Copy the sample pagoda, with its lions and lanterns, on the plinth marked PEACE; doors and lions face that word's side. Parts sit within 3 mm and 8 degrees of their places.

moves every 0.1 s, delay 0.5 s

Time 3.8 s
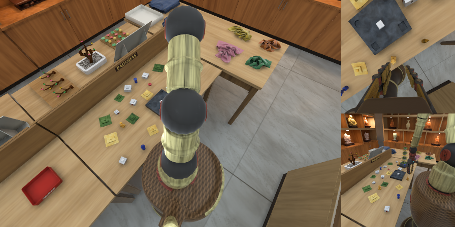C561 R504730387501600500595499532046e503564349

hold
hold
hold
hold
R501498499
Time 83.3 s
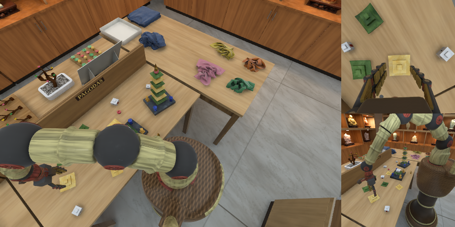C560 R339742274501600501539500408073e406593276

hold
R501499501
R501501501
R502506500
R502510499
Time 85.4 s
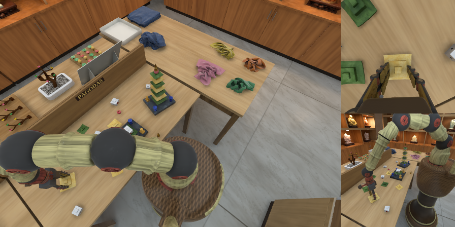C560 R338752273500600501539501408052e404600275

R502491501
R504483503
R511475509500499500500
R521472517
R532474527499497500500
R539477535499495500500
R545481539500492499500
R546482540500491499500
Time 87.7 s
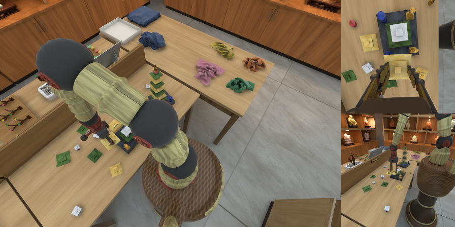C560 R406722334499600499576500435052e444558313

R509509509
R504510503
R501507500
R501503499
hold
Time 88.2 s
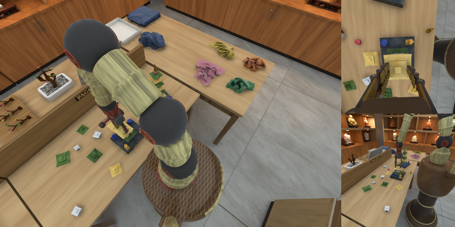C560 R421720348499600499580500440052e454555321

hold
hold
hold
hold
hold
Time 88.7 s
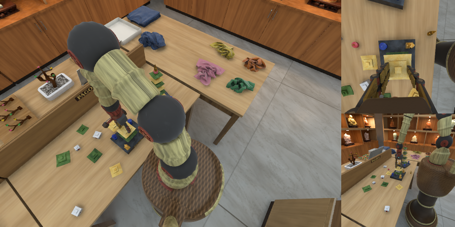C560 R422724349500600500580500440052e453558323

R500500499
R499502499
R499504499e492505504
R500503499e493505504
R500502500
R501502499
hold
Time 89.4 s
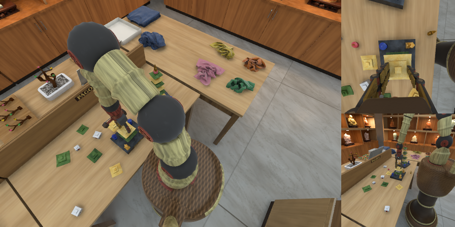C560 R422725349500600500580500440052e452559324

hold
R501499500500500500515
hold
hold
hold
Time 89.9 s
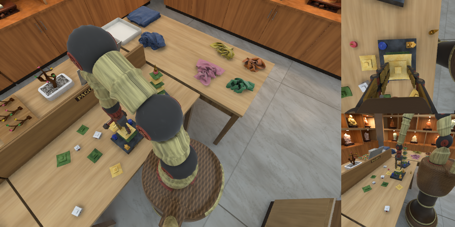C560 R422728349500600500580500440052e450561325

hold
hold
hold
hold
hold
hold
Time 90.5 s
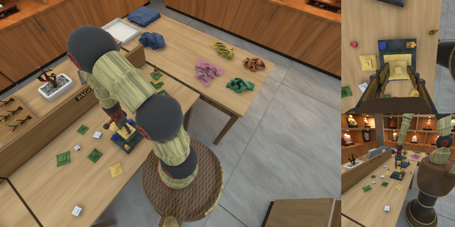C560 R422728349500600500580500440060e450561325

R500491501
R498483504
R492478514500499500500
R487480525500498500503
R478484541500496500500
R473490551500494500500
R470496556500492500500
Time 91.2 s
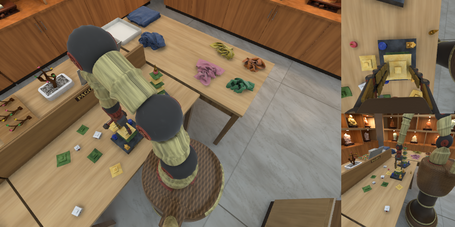C560 R422726350500600500580500440067e452559324

R470501557500491500500
R470506556501491500500
R470512555501491501500
R471518553501491501500
R472522552501491501500
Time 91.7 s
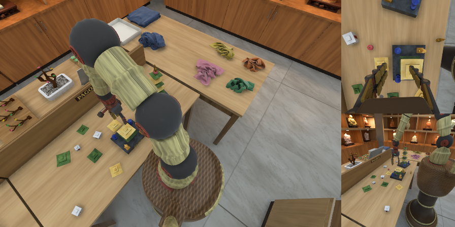C560 R411719368500600500584500446070e450562332

R474526549501491501500
R476527545502492501500
R480526537502494501500
R484523528
R490519517502499501500
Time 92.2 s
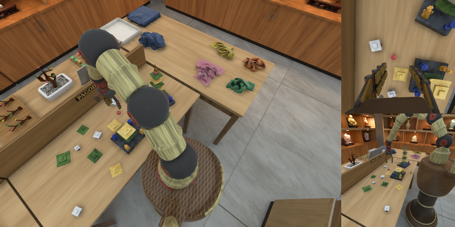C561 R395725397501600499592499460070e442581347

R494515509
R497511503501499501500
R499508500
R501504499
hold
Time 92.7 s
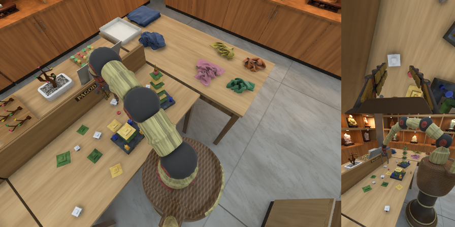C561 R384739417501600499595499470070e437603356

hold
hold
hold
hold
hold
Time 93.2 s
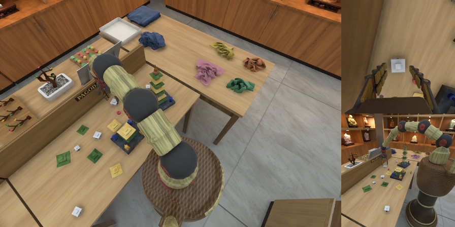C561 R383745419500600500596500471070e436608357

R500497498
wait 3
R501505499
R500512500
R501517499
R500515499501500500485
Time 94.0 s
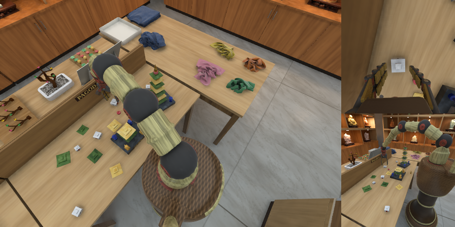C561 R383744419500600500596500471070e436607357

R501512498
R500508498
R501503499500500501500
hold
hold
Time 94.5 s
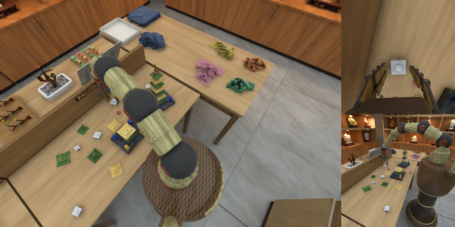C561 R383750419500600500596500471070e435613358

R500498498500500500485
R500498498
hold
hold
hold
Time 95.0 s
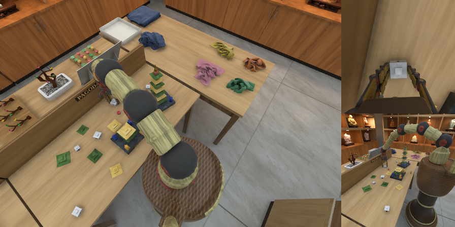C561 R383754419500600500596500471055e435615358

hold
R501490498
R503481495500501500500
R508471486501503500500
R515467473500505500500
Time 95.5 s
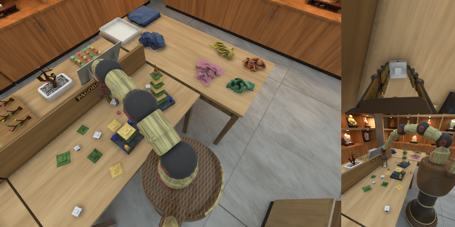C561 R383754419500600500596500471049e435615358

R521467460500509500500
R526469451499513499500
R529473446499515499500
R529474446499515499500
R530475445499513499500
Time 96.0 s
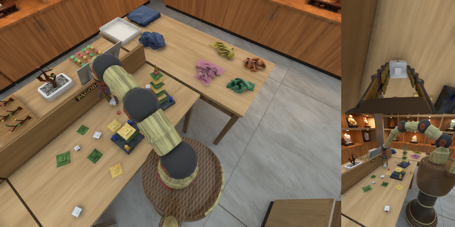C561 R386745413499600501594501467049e437602354

R530474445499511499500
R530474444499507499500
R530475445
R529476446
R527478449
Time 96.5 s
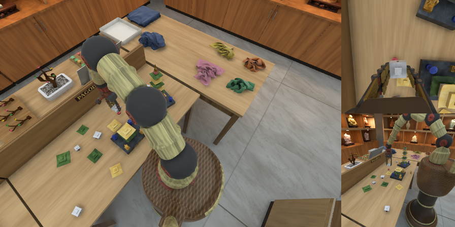C561 R400731388499600501583502445049e444577342

R524483456
R520491463
R514500475
R508507485
R504510494
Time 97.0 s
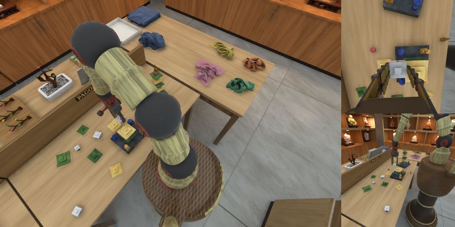C560 R415719361499600501580502440049e453558325

R502508498
R501503500
hold
hold
hold
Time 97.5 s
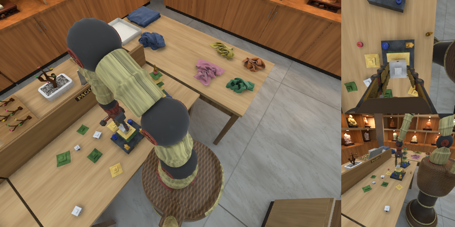C560 R421720349500600500580500440049e454555321

hold
hold
R501499500
hold
hold
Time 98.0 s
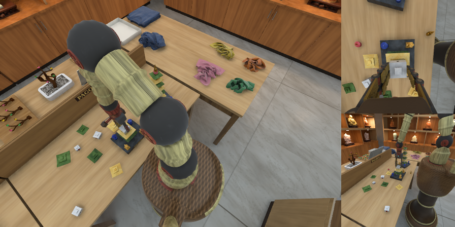C560 R422721349500600500580500440049e454556321

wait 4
R501501500
R501505499
R501506499
R500504499
R500501500
hold
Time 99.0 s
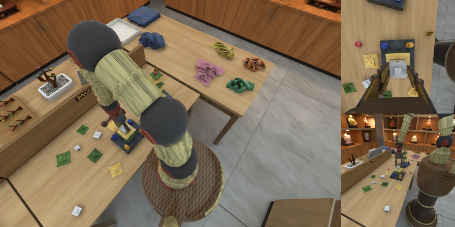C560 R422721349500600500580500440049e454557321

hold
R501499499500500500515
hold
hold
hold
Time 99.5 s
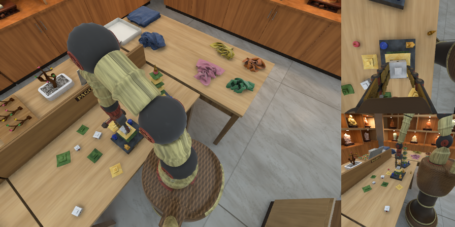C560 R422724349500600500580500440049e453558322

hold
hold
hold
hold
R500491500
R498483499
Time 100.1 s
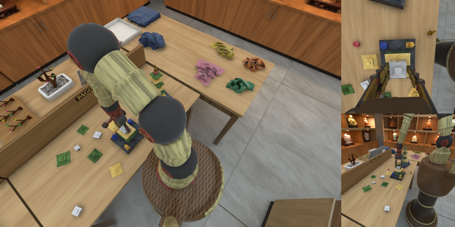C560 R422724349500600500580500440060e452558323

R491477496
R482478491500499500504
R468483488500495500500
R458492484499492499500
R449501480499487500500
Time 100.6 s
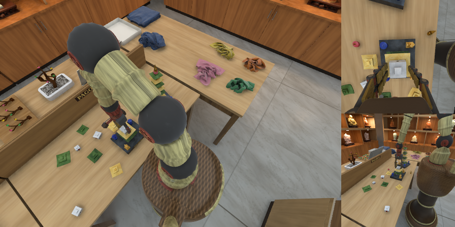C560 R421722349500600500580500440064e454556321

R445507479500483501500
R444511478500481501500
R445513478499481501500
R444514478499481501500
R445515479500480501500
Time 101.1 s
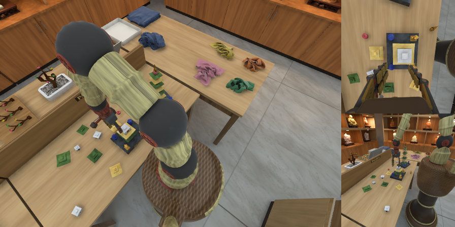C560 R406715343501600500585500447065e447555314

R444515479500480501500
R444515479499480502500
R445515479499481502500
R445515480499481501500
R445515479500480501500
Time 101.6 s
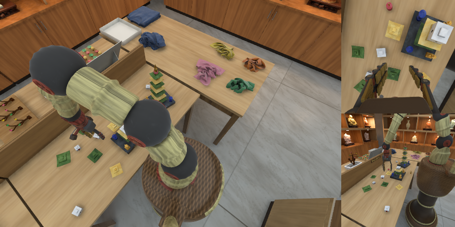C560 R377722331501600500598499478068e430567308

R445515479500481502500
R449515481499483502500
R454514483499487502500
R462515487500491502500
R471515489500495502500
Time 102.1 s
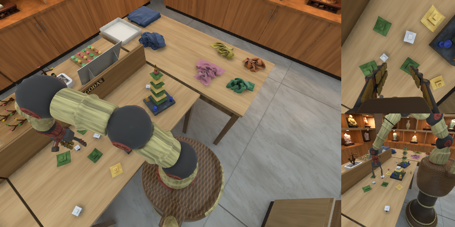C560 R347730320502600500599498513068e413584301

R482514493
R490512497500499501500
R496510500
R499507500
R500503500
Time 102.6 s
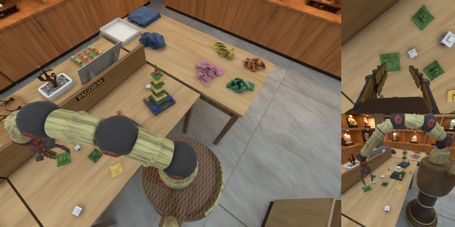C560 R324739311501600500593499537068e403603296

hold
hold
hold
R502498501
hold
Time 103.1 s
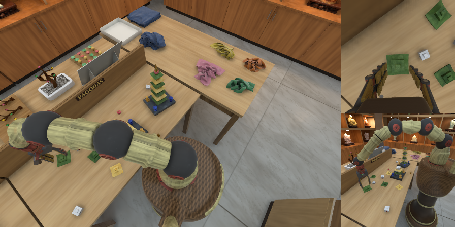C560 R319745309501600500592499538068e401610295

R502497501
R503497502
hold
hold
hold
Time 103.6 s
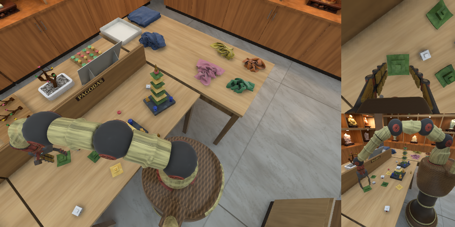C560 R319745309500600500592500538068e401610296

R501503499
R502508499
R502512499
R502512500500500500486
R502509500
R502506500
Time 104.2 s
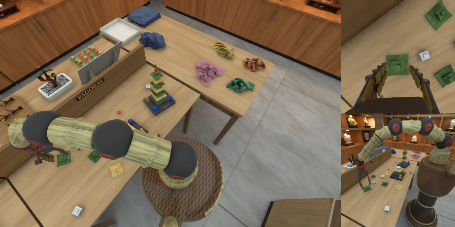C560 R319745309500600500592500538068e401610296

hold
hold
R501498501499500501473
hold
hold
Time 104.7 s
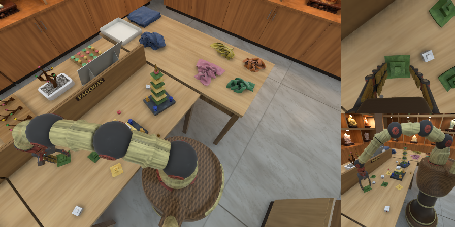C560 R320752309501600500592499538068e400615296

hold
hold
hold
R502490500
R504482501
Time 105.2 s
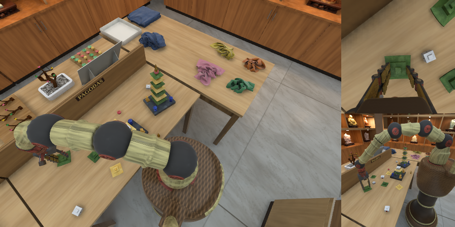C560 R319752309500600500592500538048e400615296

R510470504
R521463507
R533460513
R544463517
R552469520
R554473521
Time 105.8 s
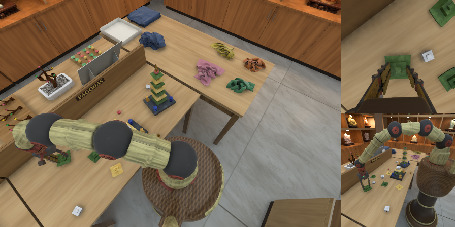C560 R321748309500600500592500538047e402609296

R556478521
R557480522
R558481522500497499500
R558480522500494499500
R559481522500489498500
